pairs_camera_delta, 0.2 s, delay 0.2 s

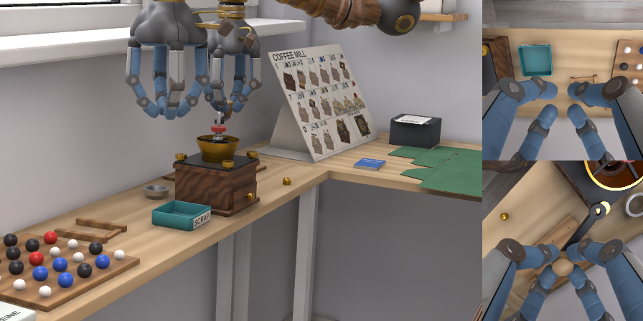R -28 -122 1723, -4 98 22, -92 -12 37, 21, tips 0 -20 178, 20 0 178, 0 21 178, -21 0 178. L -127 -92 1382, -4 97 22, 32 22 -92, 25, tips 0 22 179, 22 0 179, 0 -22 179, -22 0 179. Camera 461, 4 -97 -23

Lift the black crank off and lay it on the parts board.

R: position x=+6 y=+39 z=+85 rotation rx=+0.0 ry=+6.0 rz=+1.5 grip=-15 thumb thumb_x=+0 thumb_y=+20 thumb_z=-12 index index_x=-27 index_y=+0 index_z=-18 middle middle_x=-1 middle_y=-29 middle_z=-18 ring ring_x=+28 ring_y=-1 ring_z=-17 | L: position x=+0 y=+0 z=+0 thumb thumb_x=+0 thumb_y=+0 thumb_z=+0 index index_x=+0 index_y=+0 index_z=+0 middle middle_x=+0 middle_y=+0 middle_z=+0 ring ring_x=-1 ring_y=+0 ring_z=+0
